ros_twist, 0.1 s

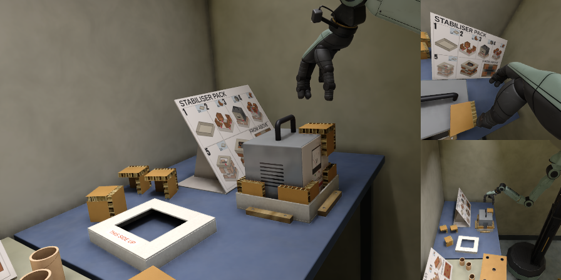R 650 85 257, 1 10 -99, 95 -31 -2, 95, tips 20 -1 149, 30 113 150, 8 113 150, -13 48 79. Base. Camera 58 786 354, 83 -51 -22, -54 -84 -10

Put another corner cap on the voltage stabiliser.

twist: {linear: {x: 0.003, y: -0.001, z: 0.010}, angular: {x: 0.08, y: 0.04, z: -0.16}}
gripper: {position: 0.095}
thumb: {thumb_x: 0.000, thumb_y: 0.000, thumb_z: 0.000}
index: {index_x: 0.000, index_y: 0.000, index_z: 0.000}
middle: {middle_x: 0.000, middle_y: 0.000, middle_z: 0.000}
ring: {ring_x: 0.000, ring_y: 0.000, ring_z: 0.000}
cmd_vel: {linear: {x: 0.000, y: 0.000}, angular: {z: 0.00}}
